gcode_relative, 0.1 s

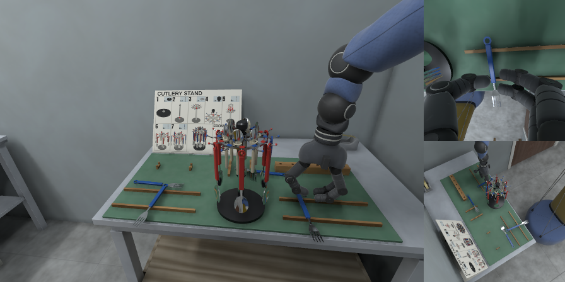R 597 -506 74, -1 7 -100, -11 -99 -6, 13, tips 0 -19 158, 15 17 161, -15 17 160. Base. Camera 76 -320 504, 88 16 -44, 15 -99 -5

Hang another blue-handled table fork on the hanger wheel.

G91 G1 X0.5 Y2.8 Z-9.0 A-0.8 B-0.2 C2.9 S13.6
